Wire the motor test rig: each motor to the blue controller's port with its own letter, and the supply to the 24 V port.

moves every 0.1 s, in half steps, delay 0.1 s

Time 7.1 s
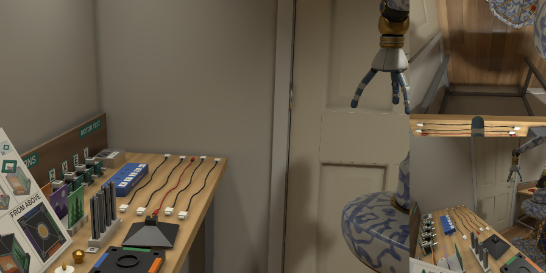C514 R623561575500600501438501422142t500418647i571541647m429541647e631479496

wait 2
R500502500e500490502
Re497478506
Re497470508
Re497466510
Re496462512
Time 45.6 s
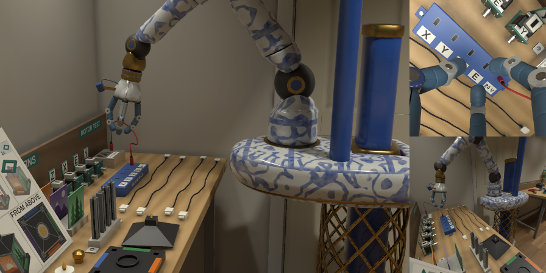C514 R438586608476596490494509599029t500478647i519511647m481511647e516479596

R522524428451508491500
R520530426451508489500
R520538426453508487500
R520548426455508488500
R520558426455506488500
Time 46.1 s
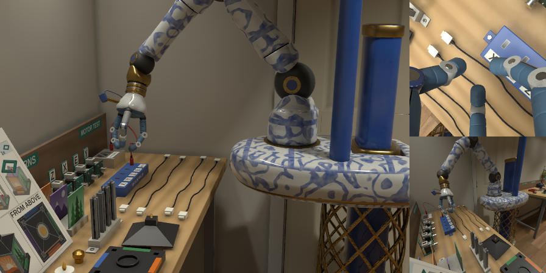C514 R444595585483584449505552585029t500478647i519511647m481511647e511485608

R518570428459504488500e450566556
R516580431465504489500
R512576441479504493500
R508568455492502497500
R504550470
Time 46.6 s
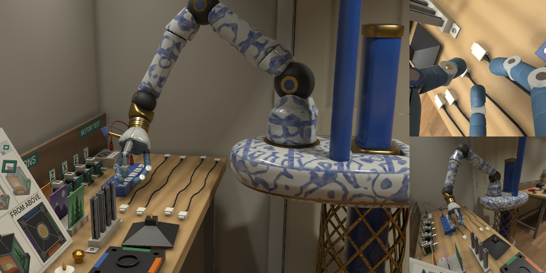C514 R448614568488571431512570570029t500478647i519511647m481511647e499501617

R500534482
R501516492
R500506498
hold
hold
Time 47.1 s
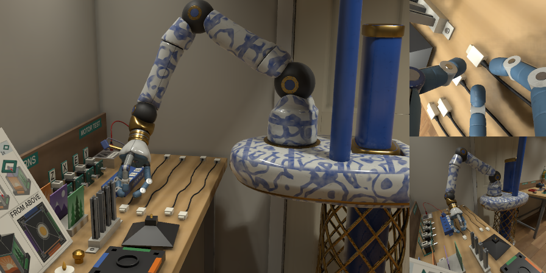C514 R448619566488571430512571570029t500478647i519511647m481511647e496505617

R499502494t500503500i497498500m502498500
R498506486t500505500i495497500m504497500
R497512481t500505500m504497500
R499516482t500501499i499499499m501499499
R498516486t500509496i488493494m512494494
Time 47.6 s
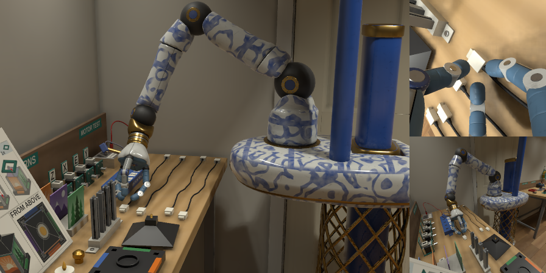C514 R448621563488571430512571570020t500482647i515509647m484509647e495506617

R499514492t500502500i498499500m502499500
R501514496t500507497i490494495m510495495
R500512498t500515492i482489487m518489488
R500512500t500501499i498499499m502499499
R500510500t500498501i500501501m500501501
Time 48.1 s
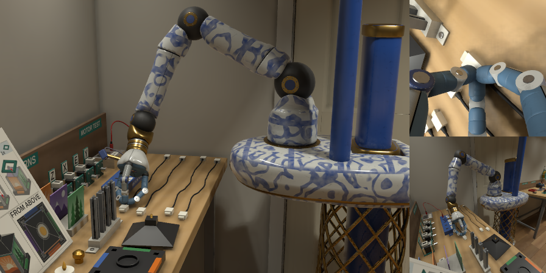C514 R448625561488571430512571570000t500491643i506502641m494502642e493510617

R500508500t500494504i508506505m493506505
Rt500496503i509508506
Ri510510506m493507505
R500502498i506506504
Rm494505503
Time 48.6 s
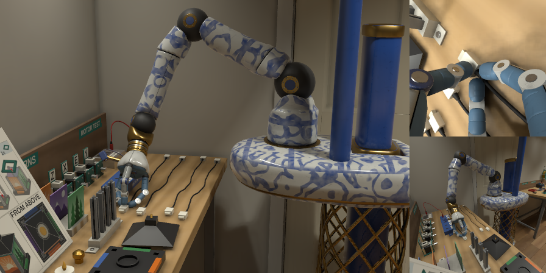C514 R448626561488571430512571570009t500485646i511505645m490505645e493511617

Ri506506503m494506503
R500500498i506507504m494506504
R501500496i507507504m494506504
R503506496i506507504m494506504
R502512498i506506503
R500514498i506507503m494506503
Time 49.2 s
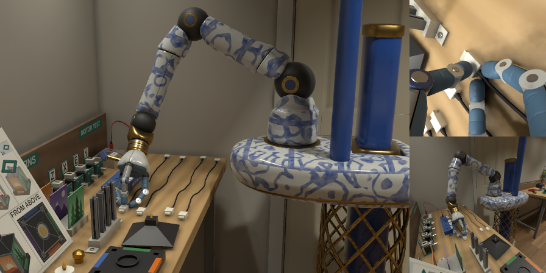C514 R448626561488571430512571570012t500485647i513505646m488505646e493511617

Rm494508503
R501510496i506509504
Ri507510504m493510503
Rt500494500i490497497m510497497
Ri481492489m519492489
Ri481493490
R500504498498500500500i487497493m513497493
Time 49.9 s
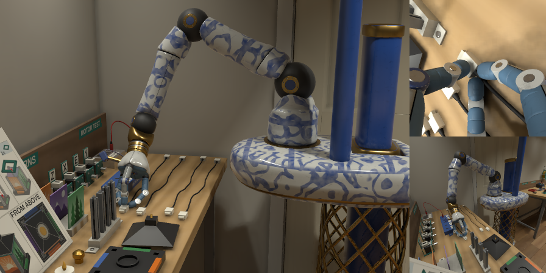C514 R448627561488571431512571570008t500480647i508500643m492500644e492512617

Rm512500495
Rm511501495
Ri487499494
hold
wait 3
R500496500502500500500
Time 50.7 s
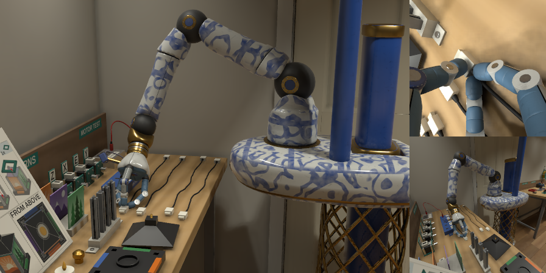C514 R448627560488570430512571569008t500479647i507499643m492500643e492512618

R500490500506500499500
R500480500510500497500
R500470500514500498500
R500458502523500497500
R499450504531500494500
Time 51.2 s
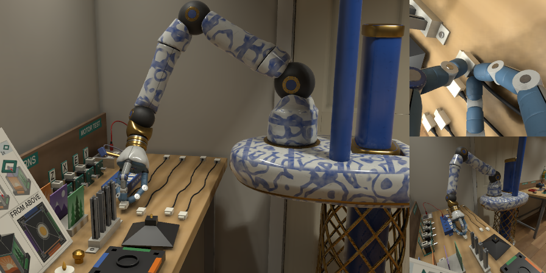C514 R448622561489577437513564575008t500479647i507500644m492501644e494506613

R499444504540500491500
R497440508546498488500
R495438509548498487500
R494442511551500485500
R494446513551498485500
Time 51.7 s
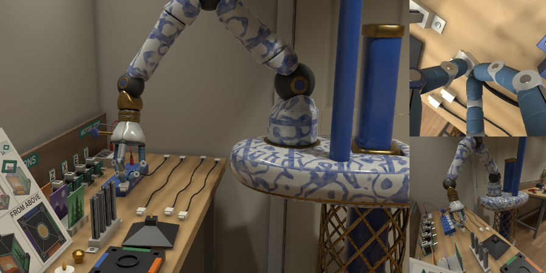C514 R447607564497595469517531594008t500479647i507500644m492501644e504489586

R494448515549496483500
R493452519549496481500
R493454523551496481500
R492454525551496481500
R492456527549494481500
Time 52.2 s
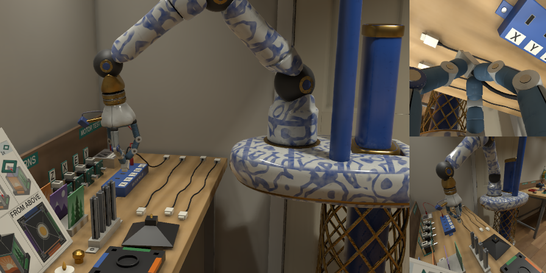C514 R446594570512598513516485598008t500479647i507500644m492501644e508490566

R492460531549492481500
R491462537549492483500
R492464543549492485500
R491466553547492484500
R486470569540492487500
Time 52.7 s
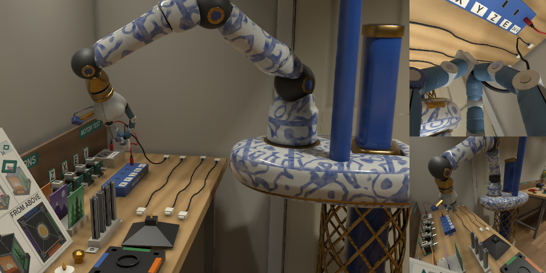C514 R444581582525578557503440580008t500479647i507500644m492501644e504502553

R484480587533492493500
R484502603521496497500
R485528609
R486556599505498511500
R491574580505498523500
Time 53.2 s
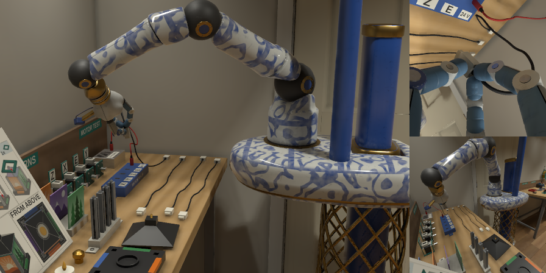C514 R440583606525568569500428570008t500479647i507500644m492501644e499507556

R497574552505498525500
R499568534503500523500
R501556520502500516500
R500544512501498510500
R501532506
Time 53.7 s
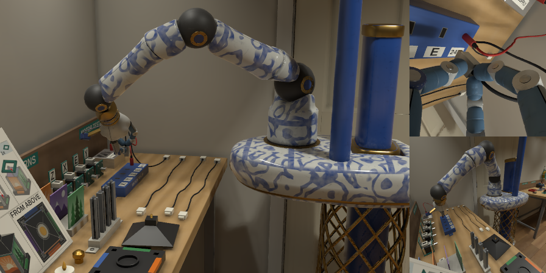C514 R439602618512569572513427567008t500479647i507500644m492501644e496513555

R502522502
hold
hold
R500500502
hold
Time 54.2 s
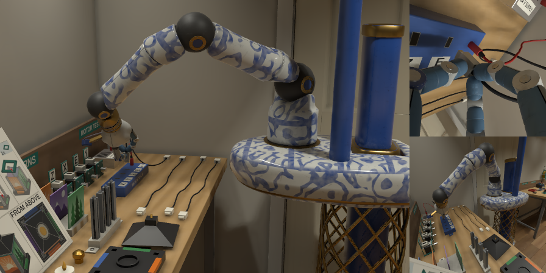C514 R439604618511569572513427568008t500479647i507500644m492501644e495514555

R500500500
hold
R500498498
hold
R500500498
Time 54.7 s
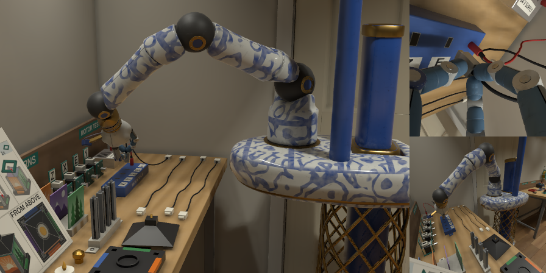C514 R439604618511569572513427568008t500479647i507500644m492501644e495514555

hold
R500500500
hold
hold
hold
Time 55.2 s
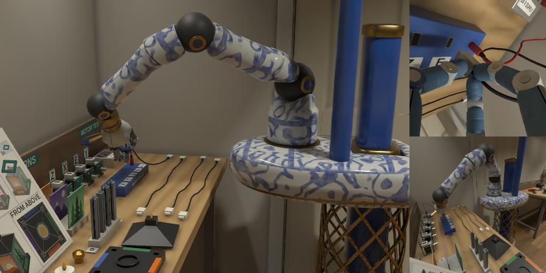C514 R439605618511569572513427568008t500479647i507500644m492501644e495514555

hold
R500506502502502502500
R500512502502504502500
R500514502502504502500
R502514502500504502500
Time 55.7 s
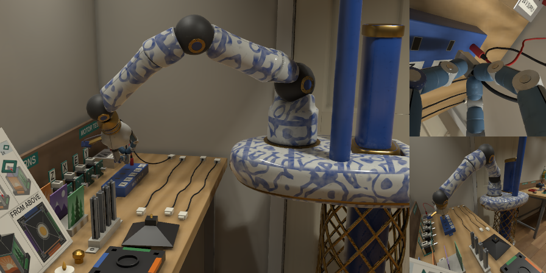C514 R439606618512568572515427567008t500479647i507500644m492501644e494515555

R502516502500504502500
R502516502
R500510502
R500506500
R500506500
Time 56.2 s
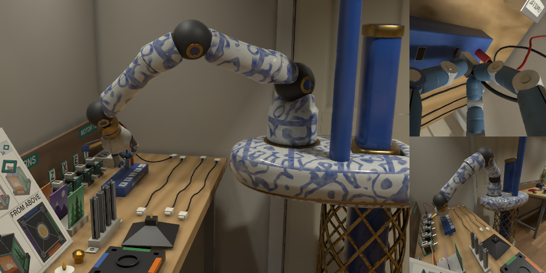C514 R439610619513568572517427566008t500479647i507500644m492501644e493518555

R500506500
R500506500
R500508500
hold
hold
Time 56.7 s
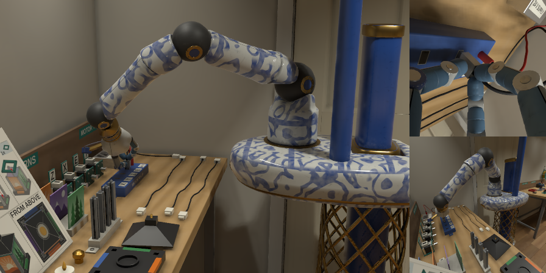C514 R439611619513568572517427566008t500479647i507501644m491502644e493519555

hold
hold
hold
hold
R500508500
R500512498
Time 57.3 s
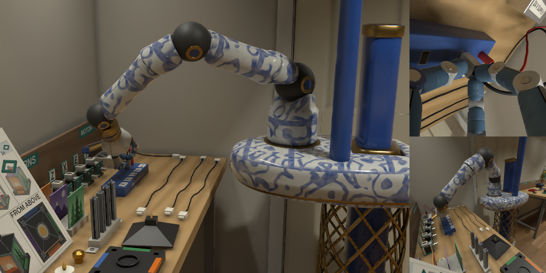C514 R439611619512568572517427566009t500479647i507502644m491503644e493519555

R500516498498500502500
R498520498496500501500
R499526496494500501500i488493493
R499528496494500499500
R500528498
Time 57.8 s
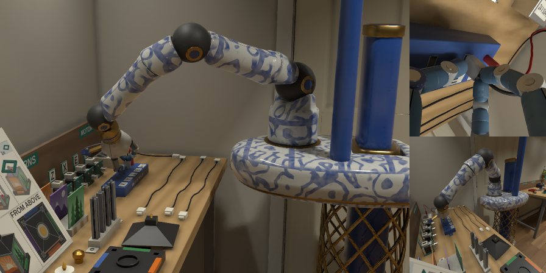C514 R438614617512570571518429568013t500479647i506508645m491509645e492521555

R502526500
R502526502
R501522504
R503510508
R503500510
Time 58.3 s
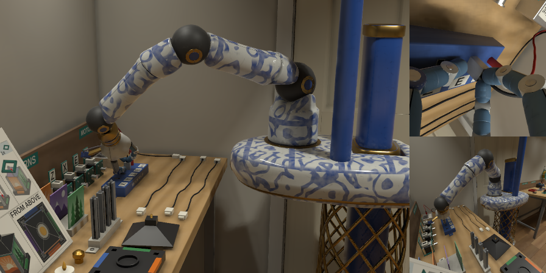C514 R438614617512570571518428567015t500479647i506510645m491511645e492521555

R503492510
R503488508
R501492504i488495494m512497494
Ri488498494
Ri487500494m513499494
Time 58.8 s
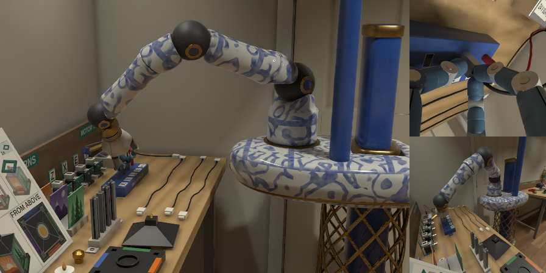C514 R439612618512571570518429568007t500479647i505500644m492502644e492519556

Ri487499493m514498493
Rt500502500i503505500m496505501
R500496500t500499500i517514503m486511503
R500494498i520515503m484513503
R501492496i515510503
R499488492i504502501m497502501
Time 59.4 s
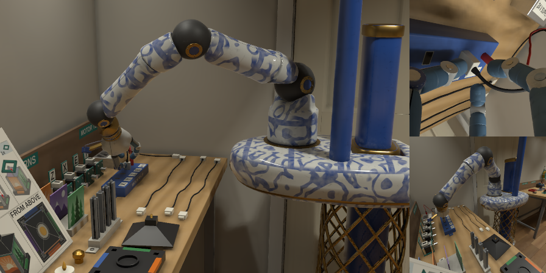C514 R439611618512571570518429568030t500478647i520512646m480512647e493518556

R500478486i498498500m502498500
R501468480i497497500
R504454470494500501500m503498499
R507440463486500502500
R514432458473500504500i499500500
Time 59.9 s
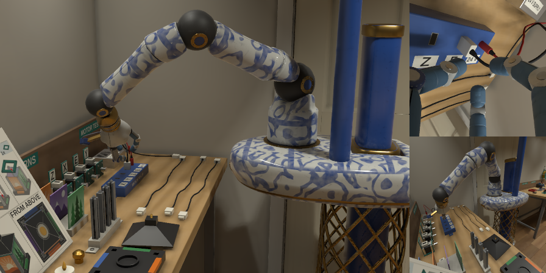C514 R439603612512573567518432571029t500478647i520511647m480511647e496513555

R519432452461500507500
R523440449453500508500
R525450449451500507500
R528462447449500507500
R530474446449498507500
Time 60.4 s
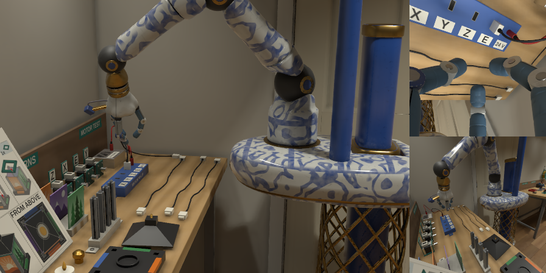C514 R445588598505593535521464591028t500478647i519511647m481511646e509489565

R530488446448498509500
R530500446446500509500
R530514446446500509500
R527524449446498509500
R525534453446498509500
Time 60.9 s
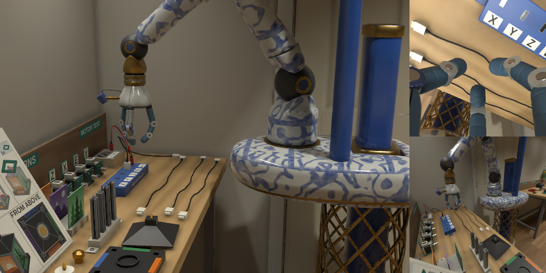C514 R454588581496599484519516597028t500478647i519511647m481511646e520477583

R524544457446500509500
R522554459448500509500
R520562460448500511500
R517572462450500511500
R513578463454500510500
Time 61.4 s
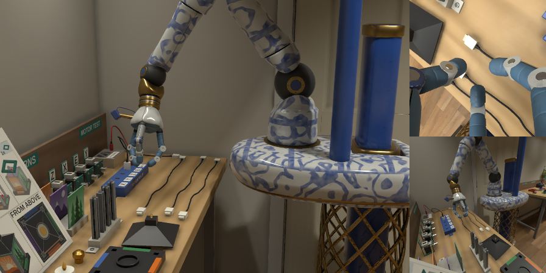C514 R459601569490583446515555582028t500478647i519511647m481511646e513481596

R509576467467500507500
R506570471481500503500
R505554478
R502538484
R501520494
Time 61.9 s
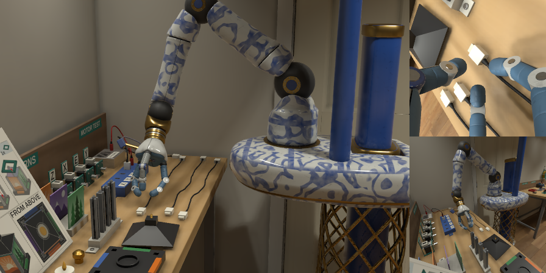C514 R460618561488571430512571569028t500478647i519511647m481511646e499498610

hold
hold
hold
R499502492t500505500i496497500m504498500
R498504484
R499510480500502500500t500505500i495497500m504498500
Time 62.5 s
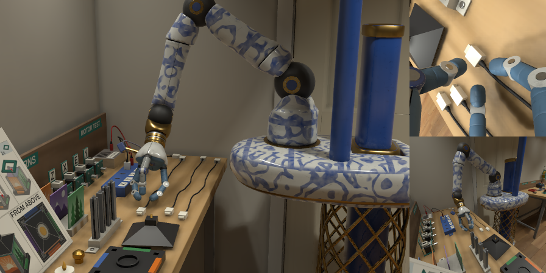C514 R460620560487570430513571569024t500480647i518510647m483510646e497500610

R499514480t500501499i498499499m501499499
R498516486t500508496i489494494m510494495
R499514492t500501500i499499500m501499500
R499512496t500505498i493496497m506496497
R498512498t500512494i485491491m514492491
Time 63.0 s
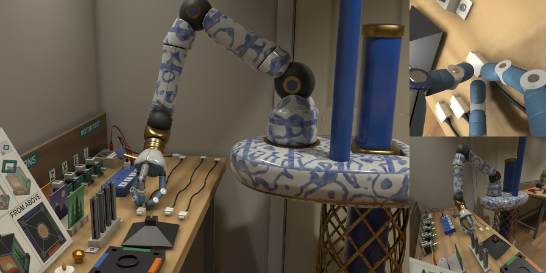C514 R460623556487570430513571569008t500487644i510506644m490506644e495503609

R500512500t500520489i476486482m524486483
R500510500t500512493i484491488m516491489
R500508498t500493504i508506505m492506506
Rt500492504i508507505
Ri508507505m491507506
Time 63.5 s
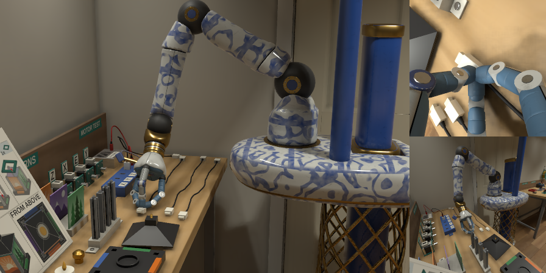C514 R460626556487570430513571569000t500491643i506501642m494501641e494505610

Ri508508505m490509506
Ri504503502m489510506
Rm490510507
R500502498i503504503
R503500496i504504503m494507504
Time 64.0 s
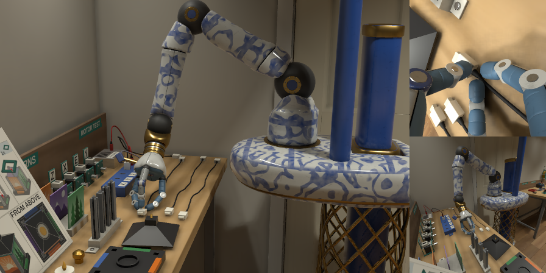C514 R460626556487570430513571569012t500484647i512506645m488506645e494505610

R503504496t500501500i504504503m494507504
R503510496i503504502
R500512498m494507503
Ri503506502
Rm493509504
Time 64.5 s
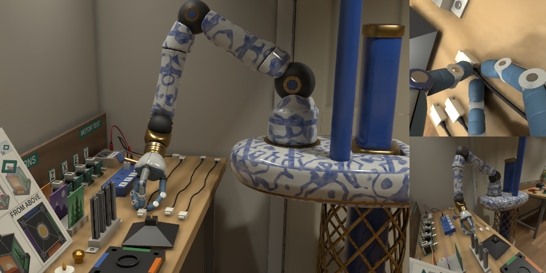C514 R460626556487570430513571569012t500485647i513505646m488505646e494505610

Ri503508503m493510504
Rt500495500i498503501m500504502
Rt500494500i480492489m520492489
hold
Ri486494492m514494492
Ri487497492m514495491
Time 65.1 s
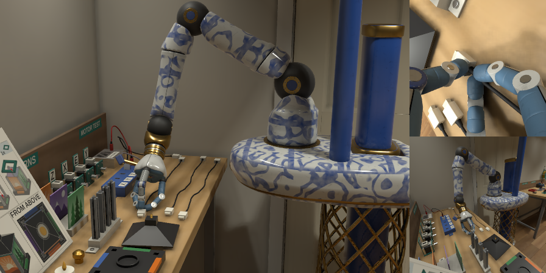C514 R460627555487571430513571569006t500479647i506499643m494500643e493506610

Rm515496491
Rm516495490
Rm516495490
Rm516495490
Rm516495489
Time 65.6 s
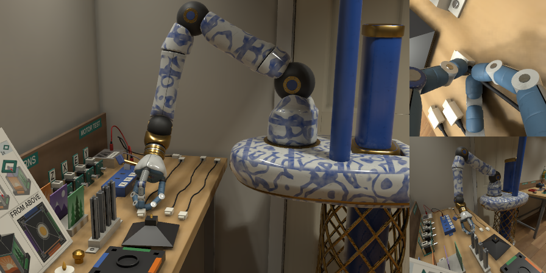C514 R460627555487570430513571569007t500479647i507498642m494498642e493506610

Ri486499493m517494489
Rt500502500
Rt500502499
Rt500503500i494504499m510499495
Rt500507500i508513505m489511505
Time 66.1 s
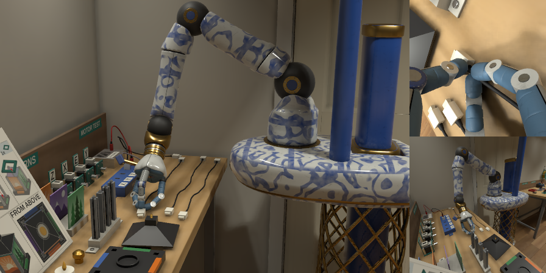C514 R460627555487570430513571569006t500479647i507497642m495498642e493506610

R500496500t500507500i509515505m487513505
R500494500i509513505m487513505
R500496500t500501500i508513504m490511504
R500496502t500499500i507511503m492510503
R502494502t500498500
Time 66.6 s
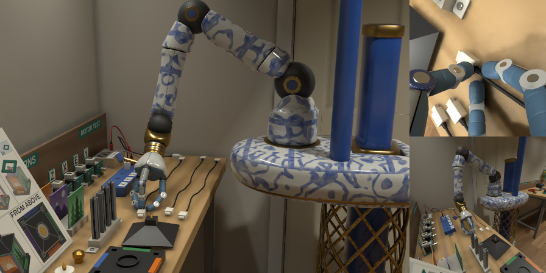C514 R460625555487570430513571569014t500486647i513507646m485508646e494505610

R503488508m495507502
R502482514i504506502m497505502
R503480519i501502501m502500500
R505480519i497495499m505494499
R502486512i495493498m506493498
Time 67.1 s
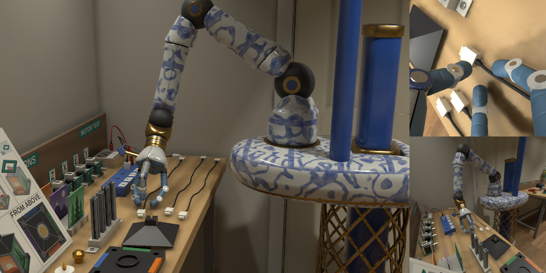C514 R461621559487571430513571569024t500484647i518515648m482513648e497501610

Ri496493498
R500500502
hold
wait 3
R498500502
hold
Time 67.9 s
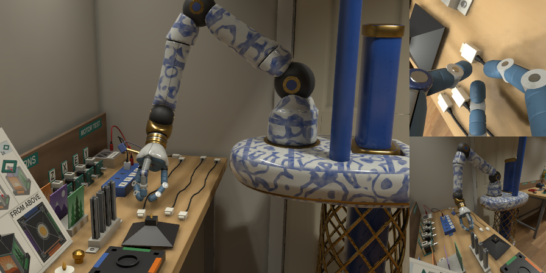C514 R461620560487571430513571569016t500484647i514508647m486508647e497500611

hold
hold
R499500494500496502500
R498502486500492500500
R497506479502486500500
R497510477502482500500
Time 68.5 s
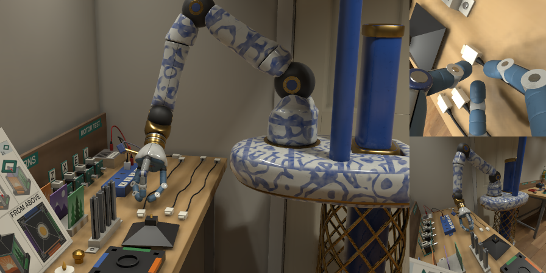C514 R460620558489570430511571570016t500484647i514508647m486508647e497501610

R495512477500482500500
R495512477500484500500
R498514484
R499514492
R499512496
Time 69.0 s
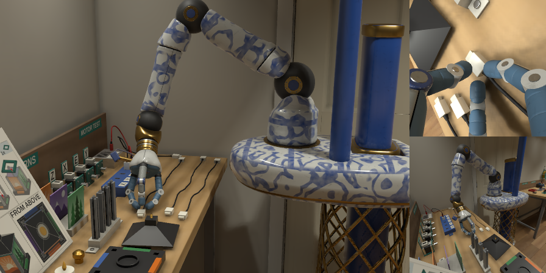C514 R460624553498571430501570571016t500484647i514508646m486508647e493505605

R500512498
R500512498
R500512498
R500510498i500503501
Ri500505502m500505502
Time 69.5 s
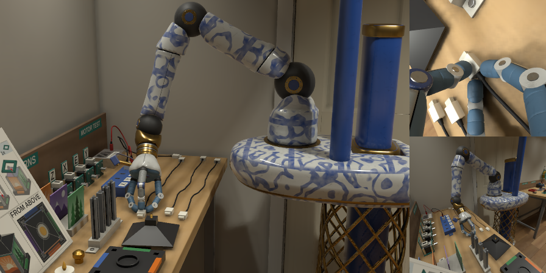C514 R459626552498571430501570571012t500484647i513503645m487503645e491507605

Ri501506503m499506502
Ri501507503m499507502
Rt500495500i488497496m512497496
Ri478494488m521494489
Ri480495489m519495490
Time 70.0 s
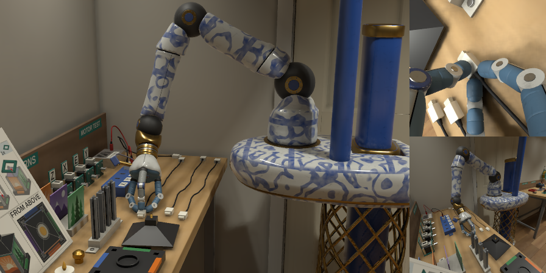C514 R459627552498571430501570571007t500481646i508500644m492501644e491508605

R500502498498498500500t500498500i485498492m514499493
Ri486500493m513500494
R500500500500500500500i486500494m513500495
Ri487500494m512500495
hold
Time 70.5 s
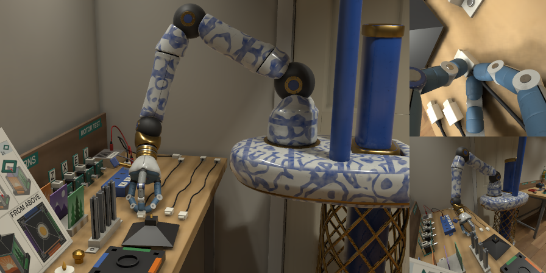C514 R459627552498571429501571571008t500479647i507500644m492500644e491508605

R500502500
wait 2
R500496500
R500488502
R499474504
R497462508502500500500
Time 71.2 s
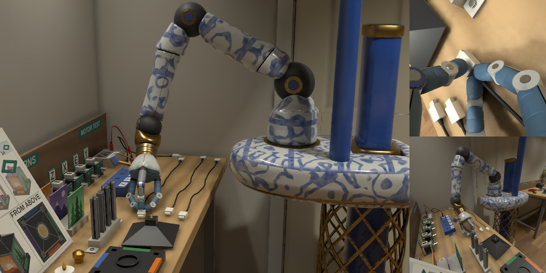C514 R459625552498571429501571571008t500479647i507500644m492501644e491507605

R494452513512500498500
R491446519525500495500
R488446525537502497500
R483450532545502498500
R483454536549504499500
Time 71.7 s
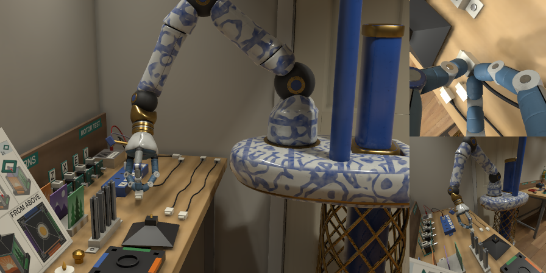C514 R457612558499584445503555584008t500479647i507500644m492501644e500493596

R481460538551504499500
R481466538553504499500
R481472538553506499500
R478476539552508501500
R478480539550508501500
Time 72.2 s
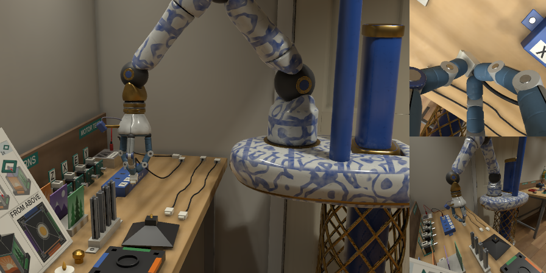C514 R452603570498600492509508599008t500479647i507500644m492501644e512485571

R478482541553508499500
R478486543553508497500
R478488545553508497500
R477492547551508497500
R477496549553506499500
